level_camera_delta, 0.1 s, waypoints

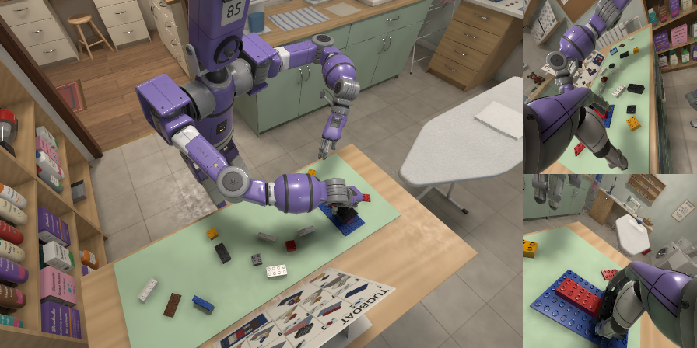R 272 813 481, 0 100 0, 85 0 53, 58, tips 14 6 124, 23 79 125, 6 79 124, -11 43 55. L 228 729 699, 0 100 0, 39 0 92, 88, tips 15 5 125, 23 -98 126, 6 -98 125, -10 -40 66. Base. Camera 1729, -3 79 62, 100 3 0

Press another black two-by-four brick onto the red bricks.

R500512500501500499486t503533495i499484497m501486497r500500500 L501500499500500500499t500500500i500501500m500500500r500500499 B500500500
